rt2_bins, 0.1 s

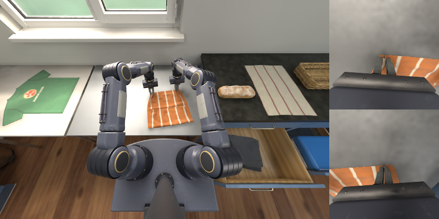R 614 -99 369, -24 -4 -97, 17 -99 0, 3. L 578 104 369, -24 -4 -97, 17 -99 0, 11. Base. Head 0 62. Camera 39 0 1102, 47 0 -88, 0 -100 0

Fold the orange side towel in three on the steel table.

0 128 129 128 128 128 128 242 128 127 128 128 129 128 242 128 128 128 128 128
